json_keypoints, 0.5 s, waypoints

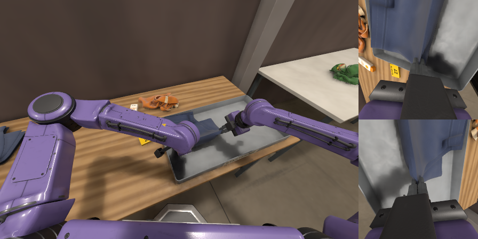R 486 -207 102, 30 28 -91, 83 39 39, 6. L 400 9 100, 39 6 -92, -86 -34 -39, 4. Base. Camera 129 2 584, 66 2 -75, 3 -100 0
{"right": {"points": [449.9, -240.4, 211.7, 475.3, -212.4, 97.0, 497.3, -202.1, 107.4]}, "left": {"points": [352.9, 0.8, 210.1, 389.2, 4.4, 95.1, 409.9, 12.7, 104.4]}, "base": [0.0, 0.0, 0.000]}

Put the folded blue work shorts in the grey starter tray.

{"right": {"points": [402.9, -259.4, 168.5, 427.9, -231.7, 53.8, 448.2, -222.2, 63.1]}, "left": {"points": [304.6, -17.4, 166.8, 338.9, -14.8, 51.2, 360.9, -6.1, 60.7]}}
